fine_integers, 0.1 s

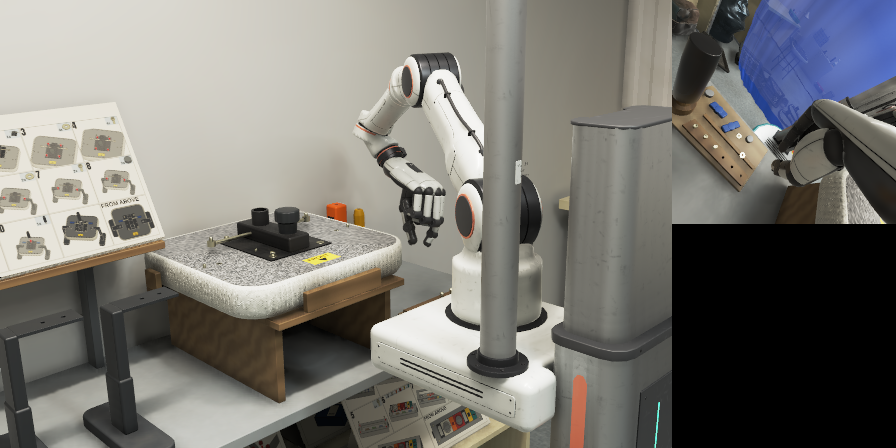R 518 -316 202, -10 19 -98, -98 -21 6, 6, tips 21 47 177, 22 86 179, 9 62 105, -14 57 94, -30 56 85. Base. Camera -692 1026 748, 72 -64 -27, -67 -74 -3
51754,-31635,20226,-23632,19214,3038,561,2121,4703,17689,2219,8616,17865,880,6171,10537,-1392,5718,9386,-3035,5551,8470,0,0,0

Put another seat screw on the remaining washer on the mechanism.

52176,-35167,15913,-23702,19193,2809,520,2131,4635,17688,2202,8613,17860,874,6173,10551,-1396,5715,9394,-2970,5544,8425,13,-8,-4
